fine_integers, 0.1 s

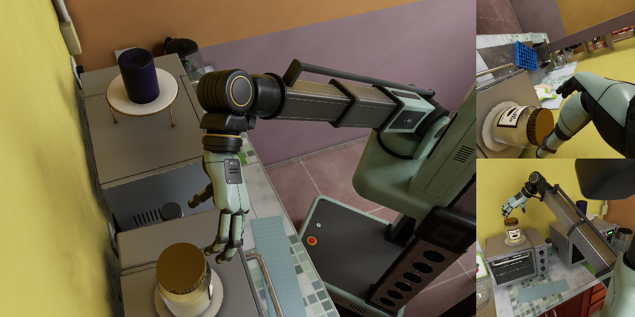R 344 722 504, 28 48 -83, -85 53 2, 96, tips 15 -12 123, 21 106 124, 3 106 125, -13 90 122. Camera 165 979 1098, 27 -55 -79, -89 -45 1
34371,72210,50387,-12557,22796,4107,9600,1479,-1216,12300,2107,10573,12421,348,10635,12526,-1262,8975,12182

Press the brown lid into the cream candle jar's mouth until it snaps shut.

32349,67349,51063,-12415,22579,4337,9600,1491,-1207,12316,2053,10538,12389,333,10645,12515,-1265,10076,12182
